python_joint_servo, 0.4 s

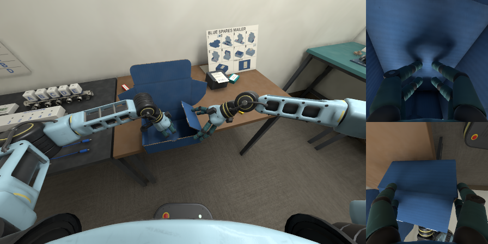R joints 97 55 -111 112 -65 37 34, 459 -66 906, 11 68 -73, -98 -4 -19, 112, tips 19 -66 131, 19 66 131, -19 66 131, -19 -69 130. L joints 68 42 -80 109 -112 70 91, 473 65 846, 21 -29 -93, 90 42 7, 16, tips 19 16 131, 19 -16 131, -19 -17 131, -19 17 131. Torso joints 650. Base. Head 0 52. Camera 125 -1 1344, 62 0 -78, 0 -100 0
right.servo_j([1.685, 0.952, -1.929, 1.952, -1.133, 0.642, 0.594])
right.gripper.move(0.112)
right.move_thumb(0.019, -0.066, 0.131)
right.move_index(0.019, 0.066, 0.131)
right.move_middle(-0.019, 0.066, 0.131)
right.move_ring(-0.019, -0.069, 0.130)
left.servo_j([1.179, 0.727, -1.397, 1.902, -1.948, 1.216, 1.587])
left.gripper.move(0.016)
left.move_thumb(0.019, 0.016, 0.131)
left.move_index(0.019, -0.016, 0.131)
left.move_middle(-0.019, -0.017, 0.131)
left.move_ring(-0.019, 0.017, 0.131)
torso.move(0.650)
base.move(0.000, 0.000, 0.000)
head.move(0.002, 0.902)

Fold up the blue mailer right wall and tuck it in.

right.servo_j([1.845, 0.693, -1.994, 1.827, -1.212, 0.943, 0.828])
right.move_ring(-0.019, -0.062, 0.133)
left.servo_j([1.164, 0.728, -1.407, 1.899, -1.966, 1.197, 1.589])
left.gripper.move(0.040)
left.move_index(0.019, -0.040, 0.135)
left.move_middle(-0.019, -0.016, 0.131)
torso.move(0.649)
